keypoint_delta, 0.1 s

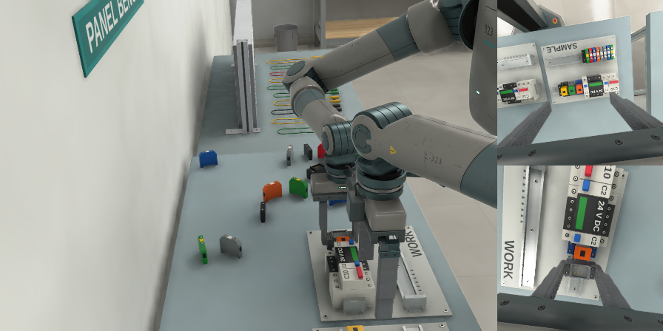R 166 780 1076, 0 100 0, -100 0 -3, 61. L 163 587 692, 0 100 0, 0 0 -100, 128. Base. Camera 834, -3 47 88, 100 6 0

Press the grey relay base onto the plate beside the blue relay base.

R501503499491499498511500501 L500500500 B500500500
